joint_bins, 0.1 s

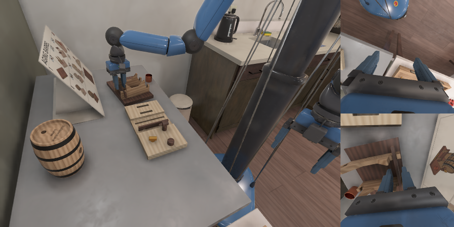R joints 36 17 79 0 -96 57, 451 -487 70, 0 1 -100, 100 -6 0, 26. L joints 2 -27 139 0 -105 0, 284 223 158, 12 0 -99, -3 100 0, 94. Torso joints 830. Base. Camera 763 213 515, -54 -56 -63, -77 63 9

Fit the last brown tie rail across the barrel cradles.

128 128 136 128 120 128 72 128 128 128 128 128 128 255 128 128 128 128
